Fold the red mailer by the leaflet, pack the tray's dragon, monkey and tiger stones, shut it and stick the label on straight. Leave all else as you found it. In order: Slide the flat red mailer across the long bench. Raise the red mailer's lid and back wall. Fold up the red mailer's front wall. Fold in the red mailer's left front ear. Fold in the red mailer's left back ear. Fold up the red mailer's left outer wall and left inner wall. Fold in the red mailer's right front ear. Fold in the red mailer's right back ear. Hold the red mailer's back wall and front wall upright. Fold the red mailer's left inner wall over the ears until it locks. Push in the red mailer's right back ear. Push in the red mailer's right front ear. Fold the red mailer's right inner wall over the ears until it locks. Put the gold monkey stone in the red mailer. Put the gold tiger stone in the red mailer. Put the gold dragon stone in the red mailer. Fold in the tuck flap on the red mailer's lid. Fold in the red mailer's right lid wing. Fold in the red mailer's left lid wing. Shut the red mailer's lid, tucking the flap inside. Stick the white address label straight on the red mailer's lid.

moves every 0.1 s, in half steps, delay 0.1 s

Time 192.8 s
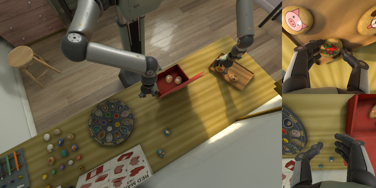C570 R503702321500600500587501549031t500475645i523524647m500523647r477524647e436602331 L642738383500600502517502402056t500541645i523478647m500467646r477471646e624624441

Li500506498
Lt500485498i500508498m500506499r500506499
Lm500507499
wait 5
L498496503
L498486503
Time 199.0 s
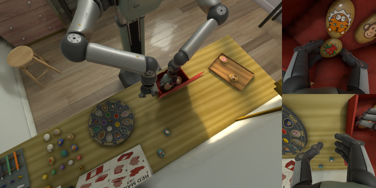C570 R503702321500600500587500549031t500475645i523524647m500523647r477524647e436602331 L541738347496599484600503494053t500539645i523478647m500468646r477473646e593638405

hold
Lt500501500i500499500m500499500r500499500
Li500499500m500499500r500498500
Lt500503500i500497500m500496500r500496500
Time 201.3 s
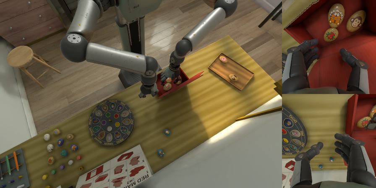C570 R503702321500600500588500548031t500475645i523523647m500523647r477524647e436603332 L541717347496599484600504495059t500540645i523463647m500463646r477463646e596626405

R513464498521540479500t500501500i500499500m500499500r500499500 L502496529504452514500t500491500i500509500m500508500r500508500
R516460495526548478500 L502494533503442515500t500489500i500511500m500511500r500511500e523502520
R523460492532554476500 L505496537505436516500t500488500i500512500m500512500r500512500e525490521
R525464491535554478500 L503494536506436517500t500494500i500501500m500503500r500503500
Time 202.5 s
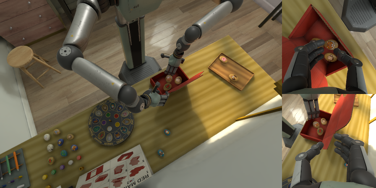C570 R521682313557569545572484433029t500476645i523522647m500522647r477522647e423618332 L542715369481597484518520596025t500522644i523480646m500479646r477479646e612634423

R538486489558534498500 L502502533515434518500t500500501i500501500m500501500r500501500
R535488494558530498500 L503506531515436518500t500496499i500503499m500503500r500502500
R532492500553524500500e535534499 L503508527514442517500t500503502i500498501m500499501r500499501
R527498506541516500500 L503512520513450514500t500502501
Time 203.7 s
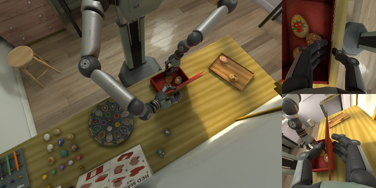C570 R541683317574536557548531418015t500482645i523514647m500515647r477515647e435637332 L543731377473595484449500586010t500515645i523488647m500487647r477486647e616647436

Rt500505500i500494500m500494500r500495500 Lt500495500i500506500m500505500r500505500
Rt500505500i500494500m500494500r500495500 Lt500501500i500505500m500505500r500505500
R499500502498500499500t500505500i500494500m500494500r500495500 Lm500505500r500505500
R498500503495500497500t500505500m500494500r500495500 Lt500498499i500502499m500501500r500501500
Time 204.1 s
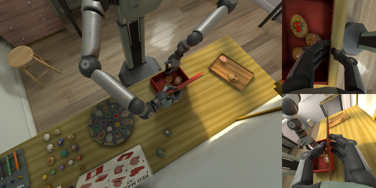C570 R541683318574536557548531418004t500487645i523508647m500509647r477510647e435638333 L543731377473595484449500586003t500513645i523494647m500492647r477492647e616648436

R496498507484500491500t500501500i500498499m500499500r500499500 Lt500490496i500504497m500502498r500502498
R496498511473500483500t500507496i500495497m500497498r500498498 Lt500483493i500507497m500505497r500505497
R494498515461500476500t500514493i500491495m500494496r500495497 Lt500480491i500509496m500507496r500507496
R491500516449500469500t500518490i500488494m500492495r500493496 L499498502t500482492
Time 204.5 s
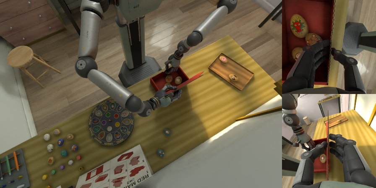C570 R541683319577537552550514415000t500489645i523508647m500506646r477506646e430640334 L543732377473595484449500586000t500510645i523495647m500494646r477494646e616648436

R491504516443500466500t500517492i500486494m500493497 Li500510496m500508497r500507497
R489508515442500465500e435514523 Lt500484492i500511495
R489514515440500464500t500516492i500483493r500498500
R490520517438500463500i500481492m500492497r500499500
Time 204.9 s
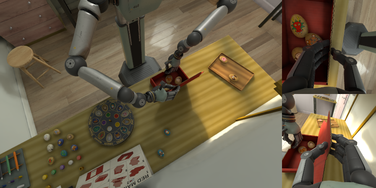C570 R540683321586535536548465419000t500490644i523511648m500506646r477502643e415644338 L543732378473595484449500586000t500510645i523494647m500494646r477494646e616648436

R489524515439502466500
R490526513439502466500
R492530510439500466500i500483493r500495498
R493530508441500467500
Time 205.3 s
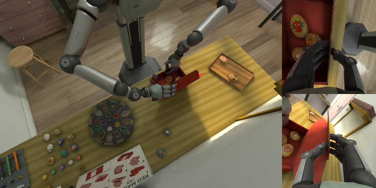C570 R538686324595524522532423445000t500491644i523508648m500507646r477505645e405649344 L543732378473595484449500586000t500510645i523494647m500494646r477494646e616648436

R494532506442500465500
R495534504440500464500e506532515
R497536501439500466500t500514493i500486494r500492497
R498534499441500467500
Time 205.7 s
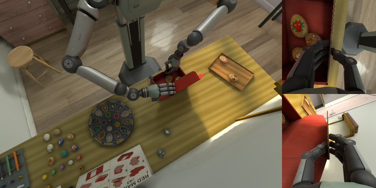C570 R538691324599506516509402485000t500491644i523507647m500506646r477505645e403655348 L543732377473595484449500586000t500510645i523494647m500494646r477494646e616648436

R499532497449500469500
R499528497456500476500
R498522499470500483500
Rt500511495i500490495m500494497r500493497
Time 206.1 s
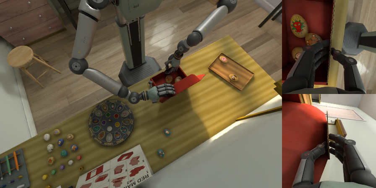C570 R539695323598491516488403520000t500491644i523507648m500507647r477506645e408662350 L543732377473595484449500586000t500510645i523494647m500494646r477494646e616648436

R495506504508500507500t500503498i500496498m500498499r500498499
R493498508527498517500t500499500i500500499m500500499r500500499
R491490511536498522500m500500499r500500499
R492484514537498523500t500499500i500501500m500500499r500499500
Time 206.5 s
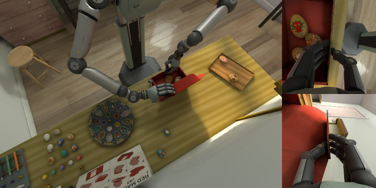C570 R538694324599497514496400506001t500490645i523509648m500509647r477509646e405660350 L543732377473595484449500586000t500510645i523495647m500494646r477494646e616648436

R492482514537498523500t500498500m500500499r500499500
R494482510536498522500t500496500i500502500m500502500r500501500e488470489
R495482509537498520500t500493500i500507499m500507500r500506499
R495484509533498519500t500490500i500512498m500511499r500511499
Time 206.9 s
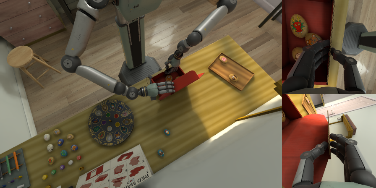C570 R537691326599508515510402482006t500488645i523511648m500511647r477510646e401656349 L543732377473595484449500586000t500510645i523494647m500494646r477494646e616648436

R495486509523500515500t500488500i500515497m500515499r500515499
R490488506515500511500i500513498m500509500r500510501
R468488500t500495500i500508499m500504501r500505501
R444488494i500500501r500500501
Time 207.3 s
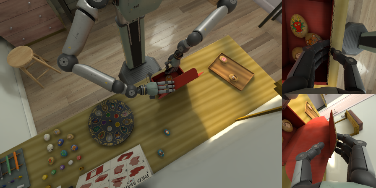C570 R533688327597515517520408467030t500476645i523528645m500524646r477524646e397651349 L543732377473595484449500586000t500510645i523495647m500494646r477494646e616648436

R426490484498498503500t500499500i500496501m500499500
R423494478494494506500i500495501
R433514460487484516500
R442538445479474525500
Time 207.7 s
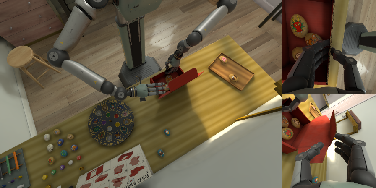C570 R519688323596519520525408470030t500476645i523524647m500523647r477523647e390645352 L543732377473595484449500586000t500510645i523494647m500494646r477494646e616648436

R453552437477470529500
R462564440478466527500
R481574448480464523500e610470433
R500580454482462524500e646474435
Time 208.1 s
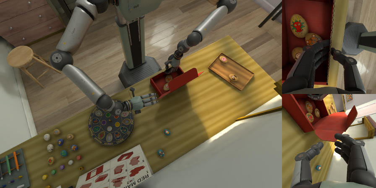C570 R509701310584541536546412493030t500475645i523523647m500523646r477523647e399640344 L543732377473595484449500586000t500510645i523494647m500494646r477494646e616648436

R513576459484464521500e665482446
R522568469489468516500
R516540479490478510500
R510512494494490506500
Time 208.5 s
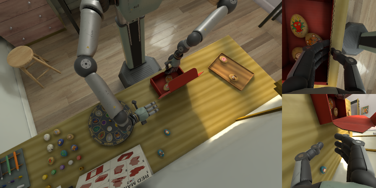C570 R511718301566555551556419514030t500475645i523523647m500523646r477523647e436636332 L543732377473595484449500586000t500510645i523495647m500494646r477494646e616648436

R501504503
hold
hold
R501498503
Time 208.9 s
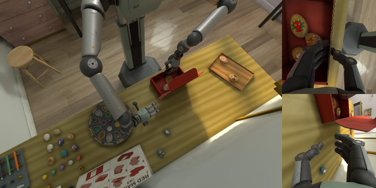C570 R511719301565556551557420515030t500475645i523523647m500523646r477523647e438636332 L543732377473595484449500586000t500510645i523494647m500494646r477494646e616648436

hold
hold
R502498505
R502496508
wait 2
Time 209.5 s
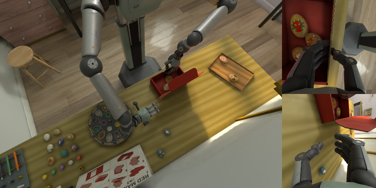C570 R512719301565556551557420516030t500475645i523523647m500523646r477523647e437635332 L543732377473595484449500586000t500510645i523494647m500494646r477494646e616648436

R501498503 Lm500509496
hold
R509498509 L501500503t500479489i500514493m500512494r500511495
R528498525 L501506503t500475486i500516492m500514493r500513494
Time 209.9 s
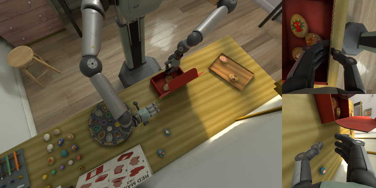C570 R512719301565556551557420516030t500475645i523523647m500523646r477523647e437636332 L543732377473595484449500586000t500510645i523495647m500494646r477494646e616648436

R540498543 L501510503t500474485i500517492
R532492557498502499500 L501512503m500514493
R512486564491500495500 L501514503
R488482567481500489500
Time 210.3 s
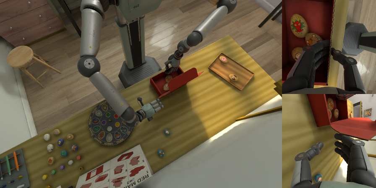C570 R519718311565557550557419517030t500475645i523523647m500523646r477523647e428637333 L543732377473595483449500586000t500509644i523495646m500495645r477495645e616648436

R477484570477500485500 Lt500474484i500516492m500513494
R476488571475500484500
R485494576478500486500
R492498580487500490500i500503501e442500525
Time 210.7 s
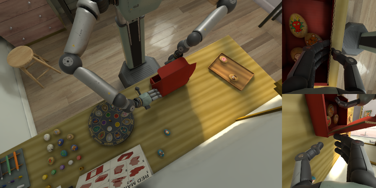C570 R515715323571558541550418529030t500475645i523521646m500523646r477523647e410638338 L543732377473595484449500586000t500509644i523495646m500495645r477495645e616648436

R505498578494498494500i500504501
R518498574
R536498559502500501500i500504501
R555492540510500506500i500501500r500504501
